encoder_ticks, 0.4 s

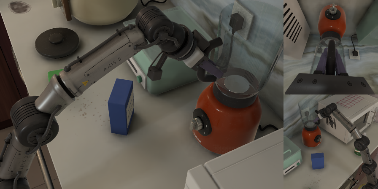R joints 7 26 -3 45 -3 70 3, 594 -81 296, 66 -12 -74, 18 98 0, 20. Camera 127 -468 867, 37 55 -75, 83 -56 0
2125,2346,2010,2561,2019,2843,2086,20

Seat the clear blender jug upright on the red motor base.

2125,2313,2032,2618,2016,2786,2089,0
